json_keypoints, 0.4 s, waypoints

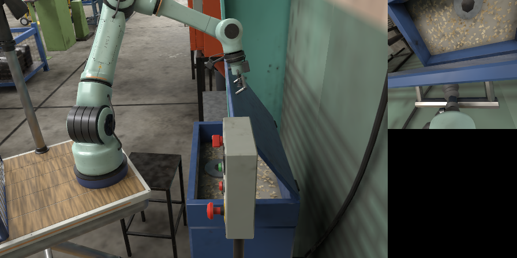R 770 -137 1176, 8 -28 -96, 56 81 -19, 40. Camera 122 -1017 1637, 40 77 -49, 87 -48 -5
{"arm": {"points": [760.6, -103.5, 1291.3, 752.8, -160.9, 1182.0, 786.5, -112.5, 1170.7]}}

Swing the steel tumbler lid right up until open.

{"arm": {"points": [857.2, -168.8, 1329.3, 833.3, -208.7, 1214.7, 867.3, -159.9, 1206.3]}}
